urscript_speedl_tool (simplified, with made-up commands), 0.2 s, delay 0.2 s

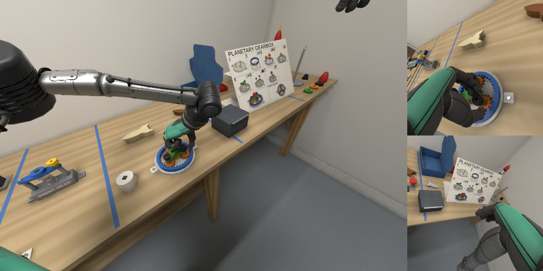R 239 -2 265, 0 100 1, 9 0 100, 96, tips 15 -12 123, 21 106 124, 4 106 125, -13 107 122, -28 104 102. L -92 330 327, -1 100 1, 94 1 -34, 31, tips 15 -24 124, 24 -70 125, 6 -70 125, -10 -40 66, -22 -39 59. Base. Camera 385, -5 66 75, 100 7 0

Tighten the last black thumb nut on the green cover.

right: speedl(in_tool([0.000, 0.000, 0.000, 0.00, 0.00, 0.00]), a=5)
right: rq_move(0)
right: set_thumb([0.000, 0.000, 0.000])
right: set_index([0.000, 0.000, 0.000])
right: set_middle([0.000, 0.000, 0.000])
right: set_ring([0.000, 0.000, 0.000])
right: set_little([0.000, 0.000, 0.000])
left: speedl(in_tool([0.000, -0.002, 0.000, -0.01, -0.02, 0.05]), a=5)
left: rq_move(189)
left: set_thumb([0.001, -0.015, 0.000])
left: set_index([0.000, 0.026, 0.001])
left: set_middle([0.000, 0.019, 0.002])
left: set_ring([0.000, 0.000, 0.000])
left: set_little([0.000, 0.000, 0.000])
set_base([0.000, 0.000, 0.00])
